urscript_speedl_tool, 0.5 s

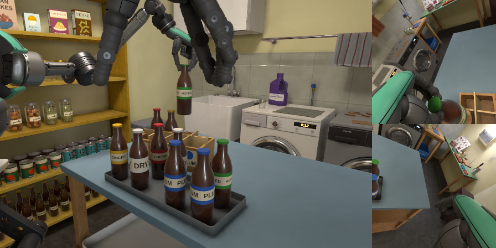R -26 13 261, 0 100 0, 97 0 25, 96, tips 15 -12 123, 21 106 124, 4 106 125, -13 107 122, -28 104 102. L -1 22 889, 1 100 -1, -99 1 -13, 17, tips 14 -27 124, 24 -59 126, 6 -59 125, -10 -43 56, -22 -42 51. Base. Camera 368, 0 25 97, 100 -1 0

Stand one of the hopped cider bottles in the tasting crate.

speedl(in_tool([0.000, 0.000, 0.000, 0.00, 0.00, 0.00]), a=5) # right
rq_move(0) # right
set_thumb([0.000, 0.000, 0.000]) # right
set_index([0.000, 0.000, 0.000]) # right
set_middle([0.000, 0.000, 0.000]) # right
set_ring([0.000, 0.000, 0.000]) # right
set_little([0.000, 0.000, 0.000]) # right
speedl(in_tool([-0.019, -0.007, 0.077, -0.01, -0.01, -0.03]), a=5) # left
rq_move(250) # left
set_thumb([0.000, 0.000, 0.000]) # left
set_index([-0.001, 0.002, -0.001]) # left
set_middle([0.000, 0.000, 0.000]) # left
set_ring([0.000, 0.000, 0.000]) # left
set_little([0.000, 0.000, 0.000]) # left
set_base([0.000, 0.000, 0.000])
